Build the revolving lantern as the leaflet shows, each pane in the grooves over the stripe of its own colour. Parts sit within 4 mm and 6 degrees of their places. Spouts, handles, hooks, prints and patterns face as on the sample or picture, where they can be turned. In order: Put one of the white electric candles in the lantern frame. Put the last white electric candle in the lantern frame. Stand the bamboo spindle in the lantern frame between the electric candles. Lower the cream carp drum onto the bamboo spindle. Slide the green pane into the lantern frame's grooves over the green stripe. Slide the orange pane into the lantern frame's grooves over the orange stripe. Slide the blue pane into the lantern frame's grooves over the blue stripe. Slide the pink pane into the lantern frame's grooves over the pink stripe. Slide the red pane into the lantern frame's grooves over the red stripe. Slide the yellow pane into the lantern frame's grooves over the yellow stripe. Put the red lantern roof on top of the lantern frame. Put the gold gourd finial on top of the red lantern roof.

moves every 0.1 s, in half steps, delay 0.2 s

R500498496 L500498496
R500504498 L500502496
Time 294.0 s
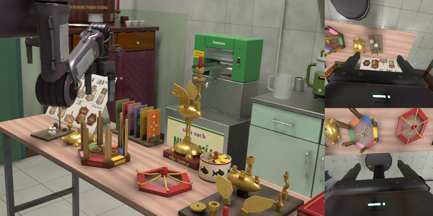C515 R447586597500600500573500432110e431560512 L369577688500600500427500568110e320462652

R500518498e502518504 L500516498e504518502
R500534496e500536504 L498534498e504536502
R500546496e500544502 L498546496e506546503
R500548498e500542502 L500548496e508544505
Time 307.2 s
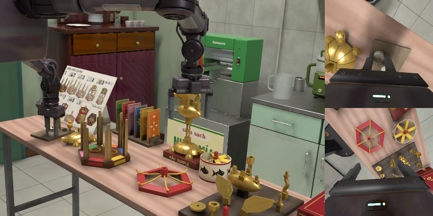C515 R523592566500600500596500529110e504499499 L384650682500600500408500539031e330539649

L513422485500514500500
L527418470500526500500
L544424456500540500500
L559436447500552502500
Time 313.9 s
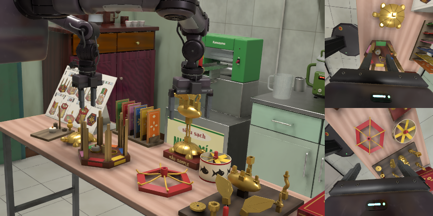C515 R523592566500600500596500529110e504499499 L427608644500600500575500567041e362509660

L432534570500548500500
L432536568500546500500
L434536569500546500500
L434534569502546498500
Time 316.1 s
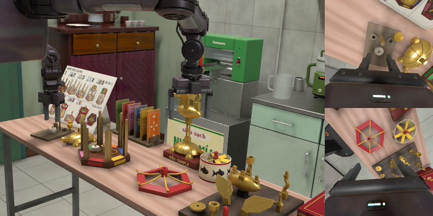C515 R523592566500600500596500529110e504499499 L381640694500600500592500461046e340516660

L500510498
L500524500
L500538498
L498544498
L498538498
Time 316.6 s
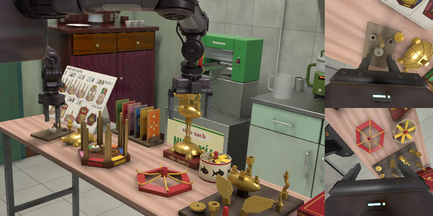C515 R523592566500600500596500529110e504499499 L381642694500600500592500461046e342518659

L498526500
L498512500
hold
L500498498
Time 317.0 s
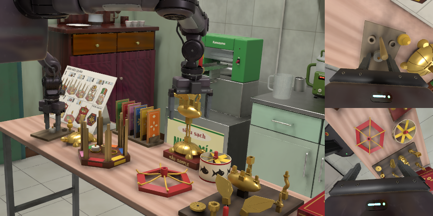C515 R523592566500600500596500529110e504499499 L381651694500600500592500461046e346524658

L500498498500500500481
hold
hold
hold
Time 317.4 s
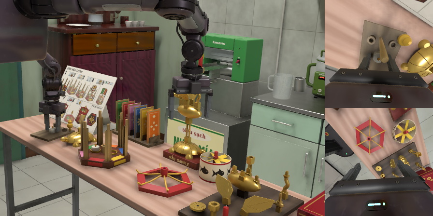C515 R523592566500600500596500529110e504499499 L382651694500600500592500461046e346525658

hold
hold
hold
L498498498500500500494
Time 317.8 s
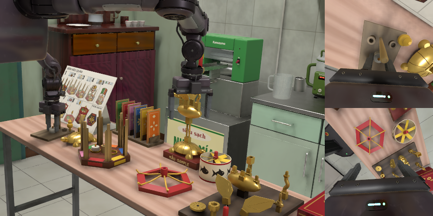C515 R523592566500600500596500529110e504499499 L382651694500600500592500461031e346525658

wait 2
L498482498
L498462498
L502436496
L509418491500504500500
L520408480500510500500
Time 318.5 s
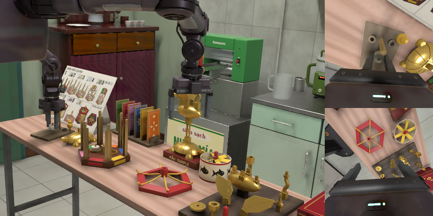C515 R523592566500600500596500529110e504499499 L382646694500600500592500461031e344522659

L531410467500514500500
L546422456500518500500e501456506
L559436447498522502500e524466506
L568452438498528502500
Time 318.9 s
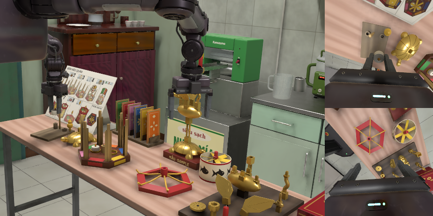C515 R523592566500600500596500529110e504499499 L387627689501600501588500453031e336511660

L572466434500530500500
L574472432500530500500
L574474430500530500500
L574476430500530500500
